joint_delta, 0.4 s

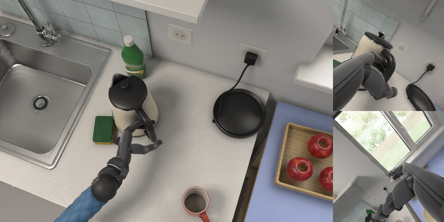R joints 71 40 -34 122 -105 54 -77, 438 -37 549, -10 98 -16, 99 10 -1, 96, tips 17 -13 122, 29 106 124, 6 107 125, -18 107 121. L joints -21 13 29 121 -14 -35 109, 404 543 134, 93 0 -36, -3 -100 -9, 47, tips 17 -16 123, 26 -78 124, 6 -79 124, -15 -79 121. Torso joints 490. Camera 348 193 1114, 12 38 -92, 91 -41 -5

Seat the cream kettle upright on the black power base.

R500500500501500500500500 L517498481444406579449488t500493500i500507500m500506500r500508500
